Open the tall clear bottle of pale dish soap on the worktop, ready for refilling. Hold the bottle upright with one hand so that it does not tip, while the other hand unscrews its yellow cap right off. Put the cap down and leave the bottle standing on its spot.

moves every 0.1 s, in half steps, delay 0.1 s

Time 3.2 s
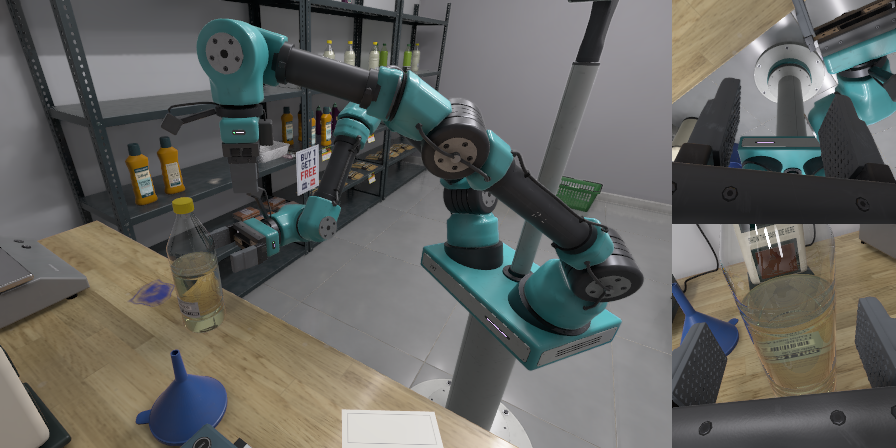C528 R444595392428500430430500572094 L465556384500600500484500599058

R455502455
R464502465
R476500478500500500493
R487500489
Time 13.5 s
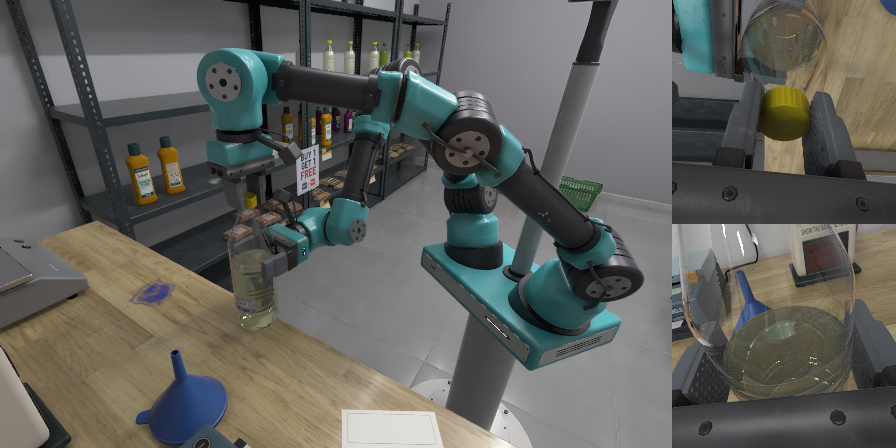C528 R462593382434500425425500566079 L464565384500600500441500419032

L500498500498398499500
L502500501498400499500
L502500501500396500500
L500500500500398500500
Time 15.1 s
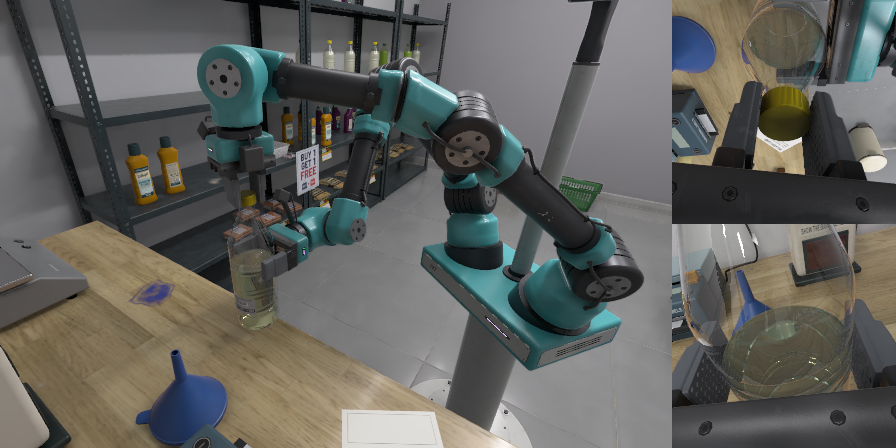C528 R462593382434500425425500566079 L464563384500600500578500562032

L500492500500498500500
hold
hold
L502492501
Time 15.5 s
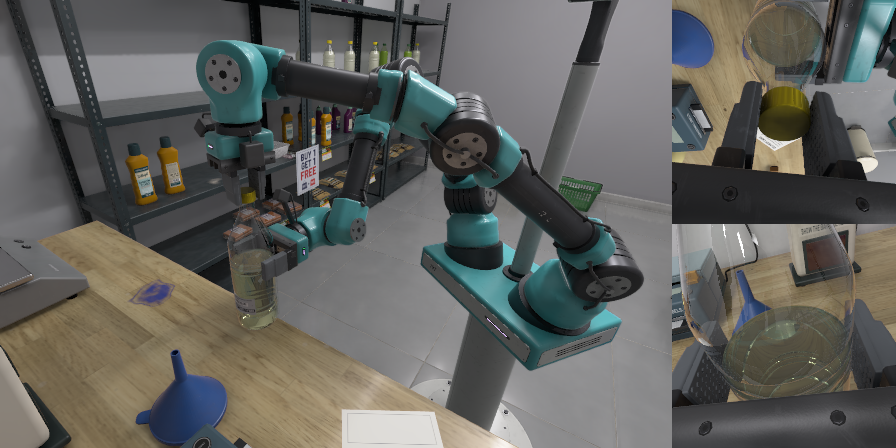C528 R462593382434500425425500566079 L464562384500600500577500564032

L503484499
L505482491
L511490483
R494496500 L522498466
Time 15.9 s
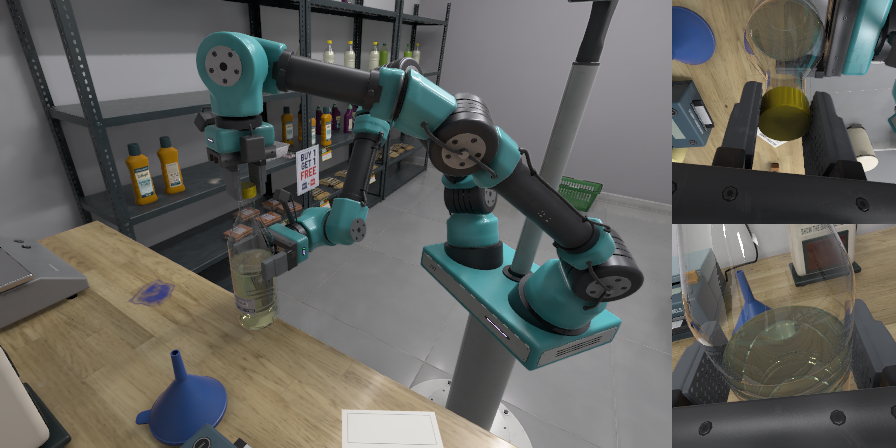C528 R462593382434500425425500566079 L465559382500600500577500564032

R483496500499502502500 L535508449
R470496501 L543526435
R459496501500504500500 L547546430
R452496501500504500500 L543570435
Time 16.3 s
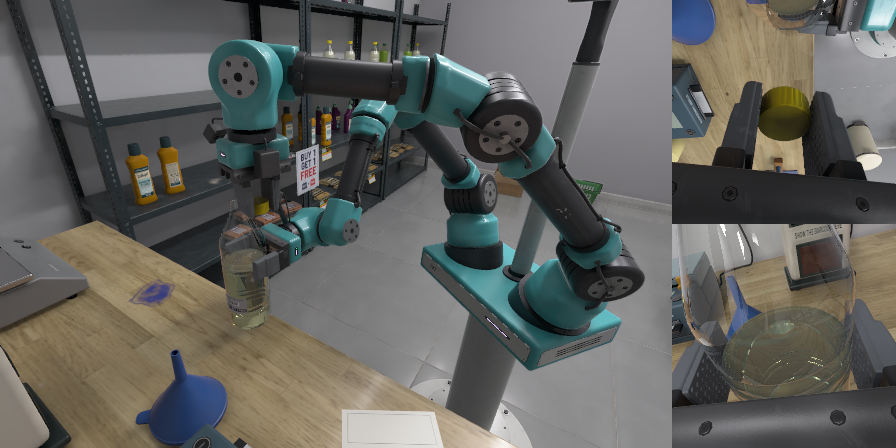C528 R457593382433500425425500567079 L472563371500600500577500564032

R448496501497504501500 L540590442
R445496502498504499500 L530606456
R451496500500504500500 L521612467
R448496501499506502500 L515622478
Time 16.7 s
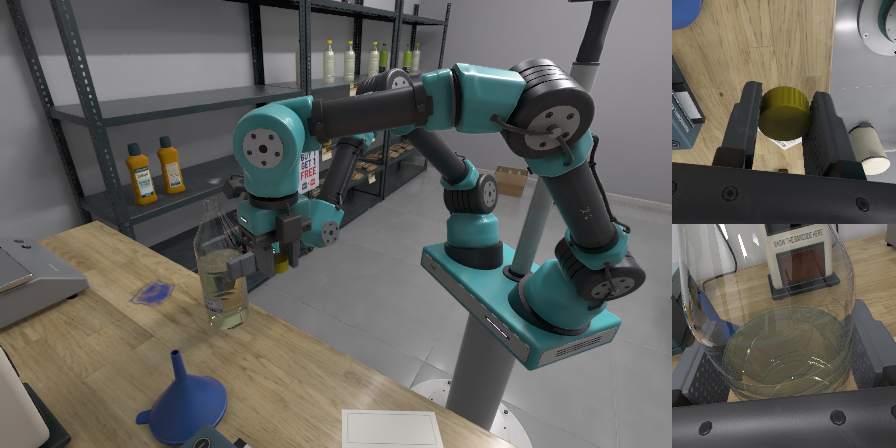C528 R446593382431500427427500569079 L480584359500600500577500564032

R450498502 L509624488
R456502502500504500500 L504624495
R467506502 L501614498
R480510501500502500500 L501604498
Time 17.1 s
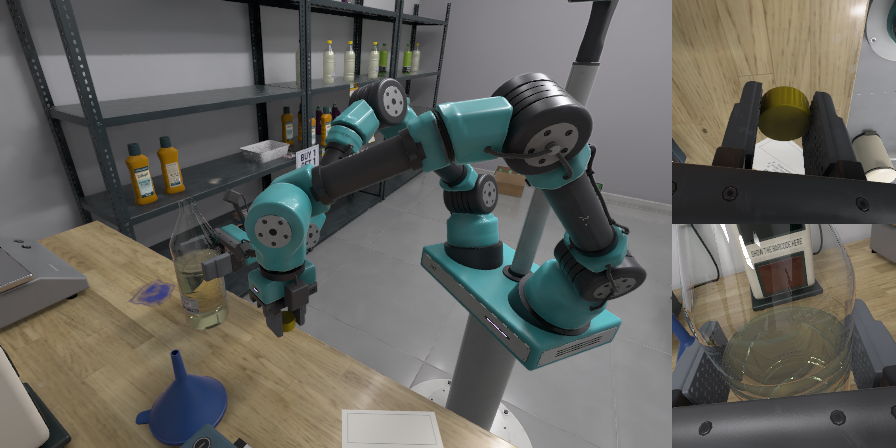C528 R435594382429500430430500571079 L482615357500600500577500564032

R491508501 L500588500
R498504499 L500564500
R500504500 L500538500
L500522500
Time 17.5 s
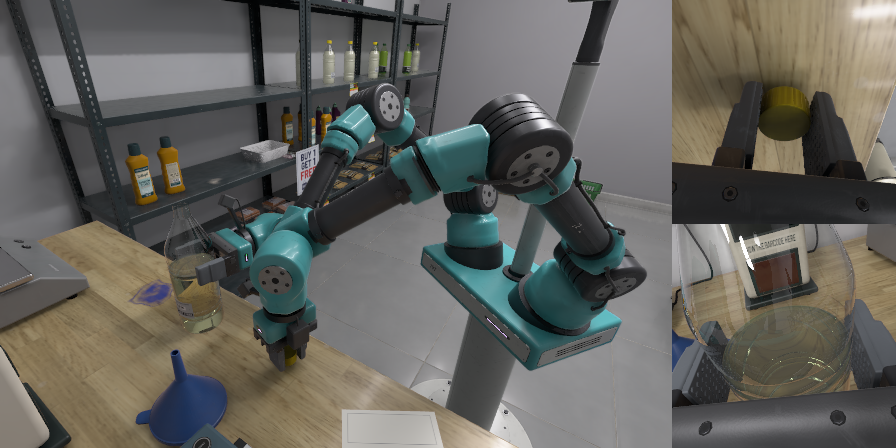C528 R433596382428500430430500572079 L482629357500600500577500564032

L500516500
L500508500
hold
hold
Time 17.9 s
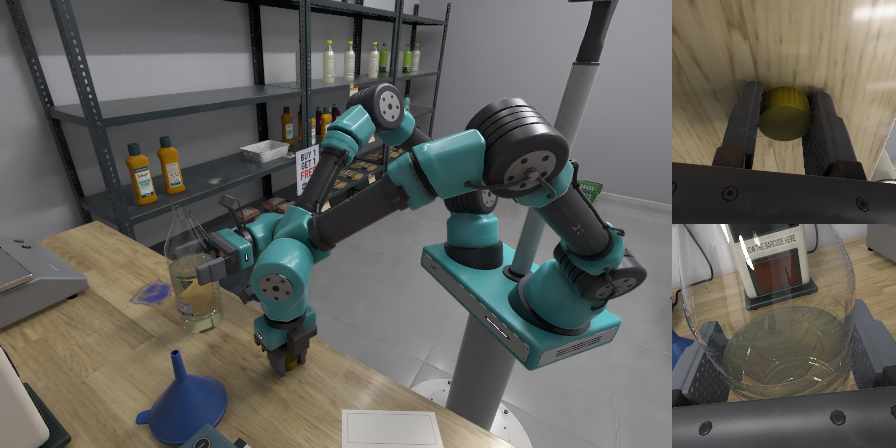C528 R433596382428500430430500572079 L482631357500600500577500564032

R501504498500500500515 L500500500500500500524
hold
hold
hold
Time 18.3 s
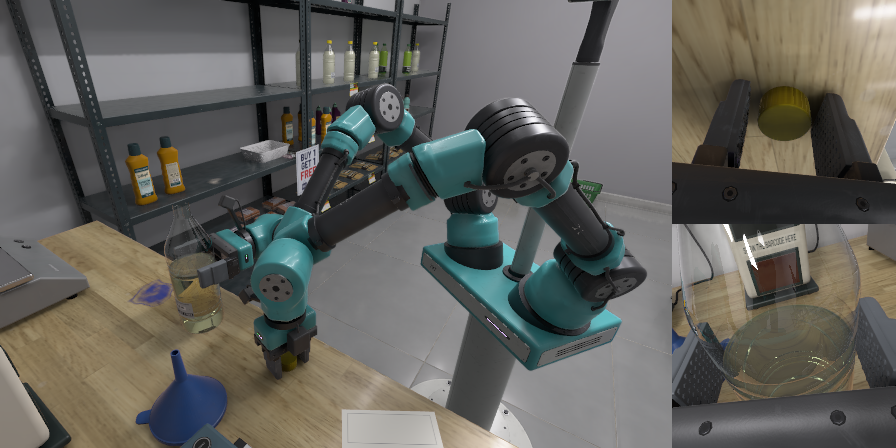C528 R433596382428500430430500572094 L482631357500600500577500564051

hold
hold
hold
hold
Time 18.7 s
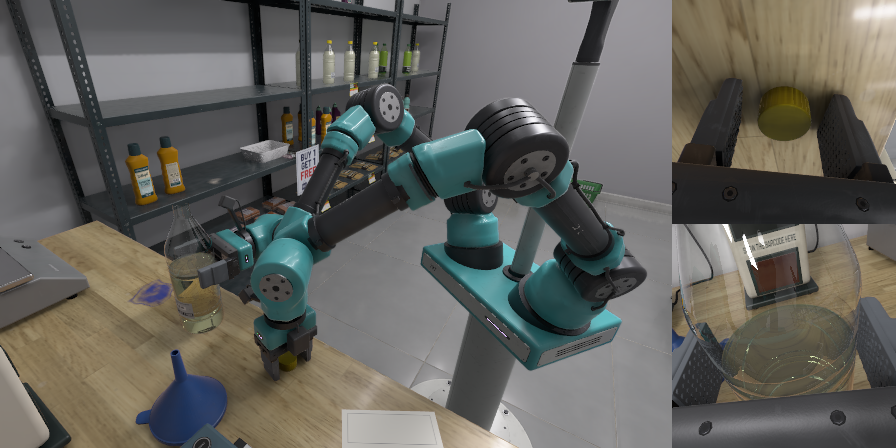C528 R433596382428500430430500572094 L482631357500600500577500564056

R511500511 L500488500
R525500525 L500470500
R542496542 L500446500
R554496553 L500430500
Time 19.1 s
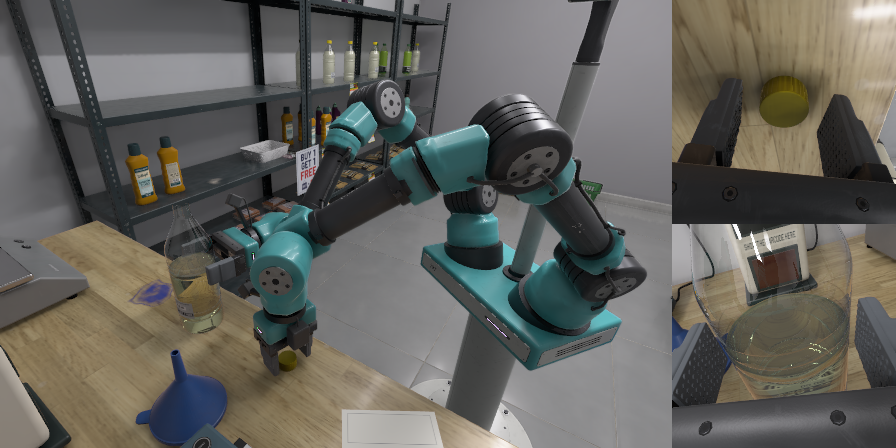C528 R437596386428500430430500572094 L482627357500600500577500564056

R562492561 L500420500
R563490559 L500424500
R553488551 L502438501
R536492535 L500460500
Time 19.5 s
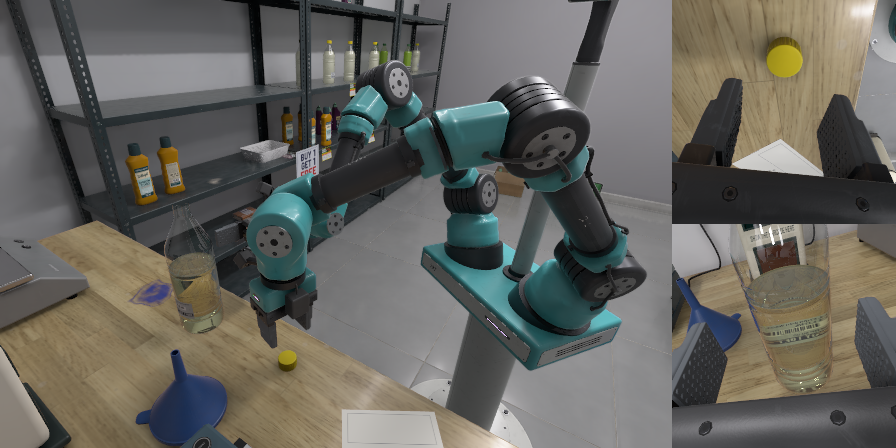C528 R451594399428500430430500572094 L482610357500600500577500564056

R519496518 L500478500
R505500504
hold
hold
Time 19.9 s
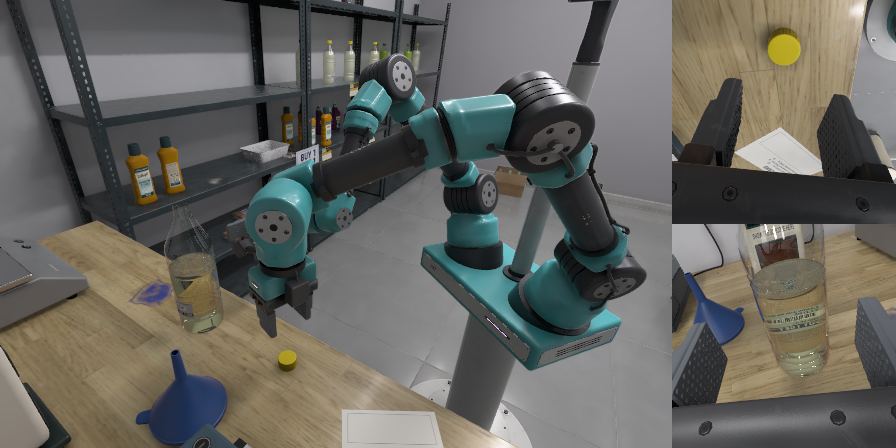C528 R454594402428500430430500572094 L482606357500600500577500564056

hold
R500500500
hold
hold
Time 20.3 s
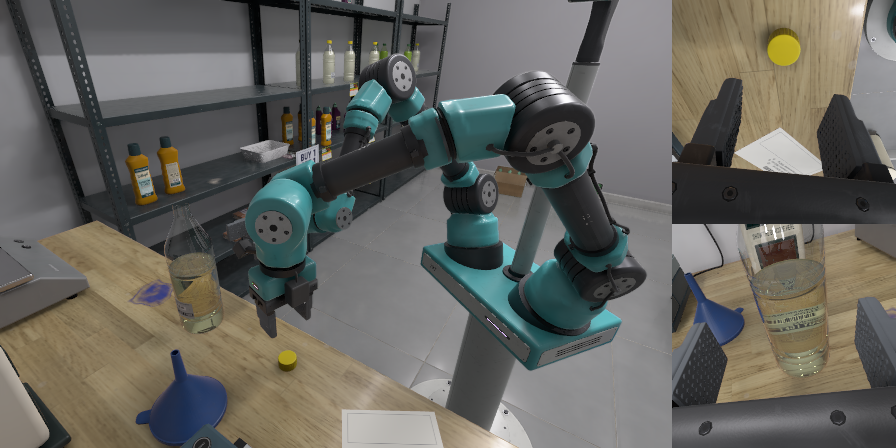C528 R454594402428500430430500572094 L482606357500600500577500564056

hold
hold
hold
hold
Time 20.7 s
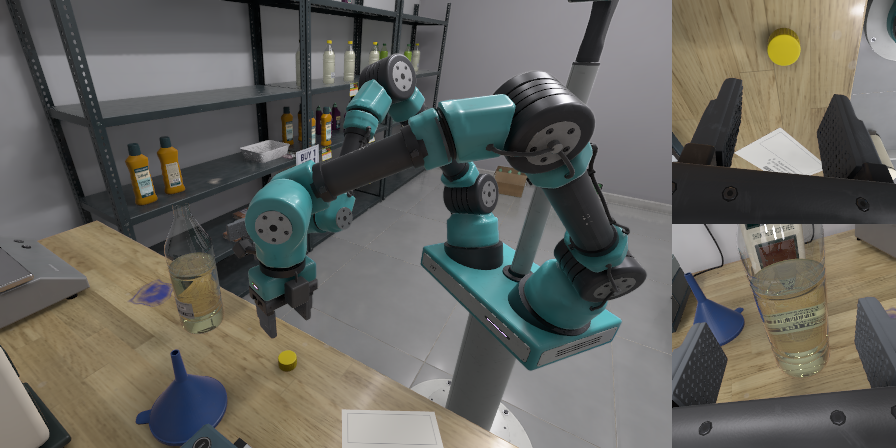C528 R454594402428500430430500572094 L482606357500600500577500564056

done
